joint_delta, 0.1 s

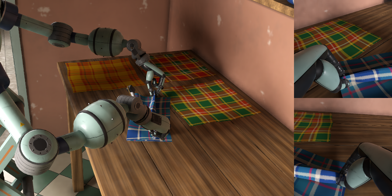R joints 30 50 -36 101 42 -57 64, 597 -273 23, 10 45 -89, 94 -33 -6, 0, tips 16 37 125, 16 53 126, 6 44 66, -10 42 59. L joints 60 12 -57 53 69 -52 17, 696 3 26, -21 -42 -88, -95 32 7, 0, tips 15 -37 124, 17 -52 125, 7 -45 66, -10 -42 59. Torso joints 385. Camera 178 -1260 742, 31 82 -48, 94 -34 4

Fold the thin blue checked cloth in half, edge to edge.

R476503507518451530517500t499502499i500498499m500500502r500499501 L479520503545478540506500t500498500i501501500m500501502r500501501
